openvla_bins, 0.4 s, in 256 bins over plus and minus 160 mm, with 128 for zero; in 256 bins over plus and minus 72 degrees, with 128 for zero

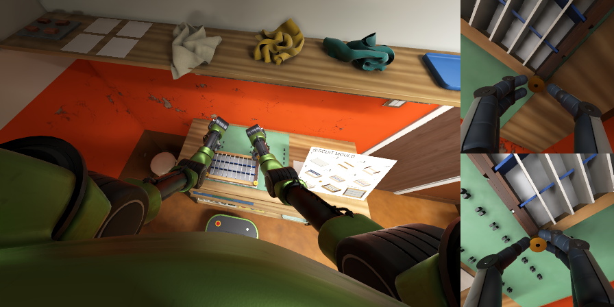R 185 28 1005, -1 45 89, -79 -55 27, 15, tips 0 -19 144, 12 11 146, -12 17 147. L -117 -31 1024, 1 44 90, -92 35 -16, 31, tips 0 24 145, 12 -24 147, -12 -24 146. Base. Camera 1789, 0 -46 -89

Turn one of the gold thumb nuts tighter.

127 128 129 128 168 206 1 128 128 128 128 128 128 128 128 128 129 128 127 135 94 53 63 128 128 128 128 128 128 128 128 128 128 128 128
